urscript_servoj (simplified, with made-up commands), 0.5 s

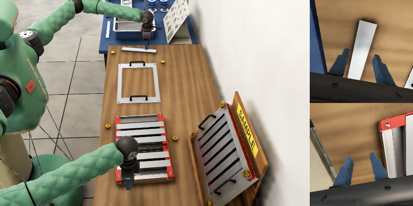R joints 101 78 -97 112 93 -92 30, 661 -516 107, 0 0 -100, -7 100 0, 35. L joints 95 78 -97 97 -89 87 13, 712 633 51, 0 0 -100, -11 -99 0, 48. Torso joints 575. Base. Camera 746 -1233 1154, 1 75 -66, 100 0 2
right: servoj([1.7559, 1.3582, -1.6950, 1.9501, 1.6272, -1.6024, 0.5196])
right: rq_move(173)
left: servoj([1.6526, 1.3559, -1.6877, 1.6961, -1.5619, 1.5268, 0.2282])
left: rq_move(143)
set_torso([0.575])
set_base([0.000, 0.000, 0.0000])

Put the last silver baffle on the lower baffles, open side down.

left: servoj([1.6043, 1.3548, -1.6978, 1.6942, -1.5786, 1.4704, 0.2281])
set_base([0.000, 0.000, -0.0001])
